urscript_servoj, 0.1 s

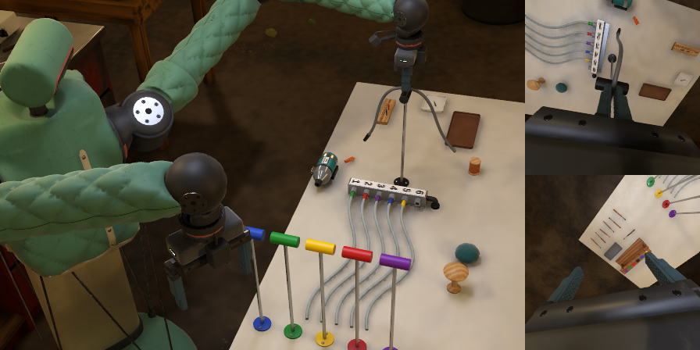R joints 128 17 -106 74 -55 97 -126, 815 22 1329, 0 0 -100, 0 100 0, 110. L joints 53 118 -48 102 108 -94 26, 393 851 1134, 0 0 -100, -57 82 0, 7. Torso joints 590. Camera 1542 -306 2196, -66 40 -64, 57 82 -8
servoj([2.2338, 0.2947, -1.8432, 1.2844, -0.9529, 1.6943, -2.1990]) # right
rq_move(0) # right
servoj([0.9244, 2.0622, -0.8376, 1.7828, 1.8824, -1.6444, 0.4471]) # left
rq_move(240) # left
set_torso([0.590])

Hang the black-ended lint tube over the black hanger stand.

rq_move(255) # left
